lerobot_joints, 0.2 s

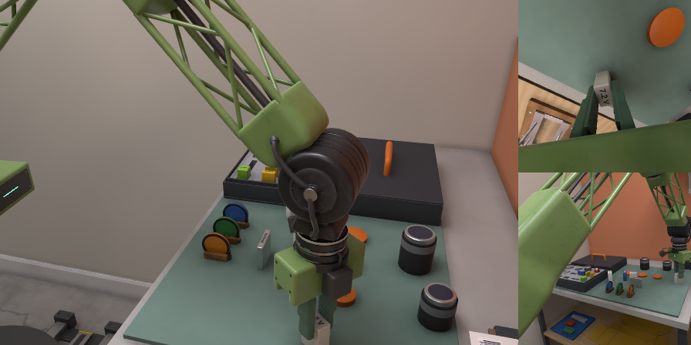R joints 14 48 88 0 45 -146, 929 -220 858, 0 0 -100, 74 67 0, 21. Torso joints 586. Base. Camera 940 -691 1332, -16 88 -44, 98 18 -1
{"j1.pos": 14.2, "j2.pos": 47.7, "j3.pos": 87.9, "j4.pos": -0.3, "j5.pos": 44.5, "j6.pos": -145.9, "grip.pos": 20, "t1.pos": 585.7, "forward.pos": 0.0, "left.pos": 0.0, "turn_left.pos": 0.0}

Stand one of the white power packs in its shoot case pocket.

{"j1.pos": 14.1, "j2.pos": 46.6, "j3.pos": 87.5, "j4.pos": -0.3, "j5.pos": 46.0, "j6.pos": -145.8, "grip.pos": 0, "t1.pos": 585.8, "forward.pos": 0.0, "left.pos": 0.0, "turn_left.pos": 0.0}
